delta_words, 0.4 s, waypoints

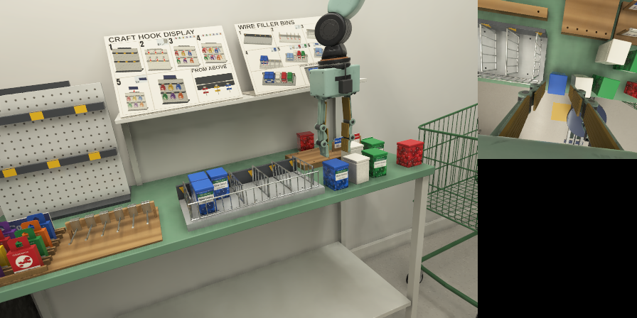R 270 286 872, 0 100 0, 95 0 32, 66. Base. Camera 425, -4 32 95, 99 12 0

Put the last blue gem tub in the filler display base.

R down 15 away 1 tipaway 0 B500500500
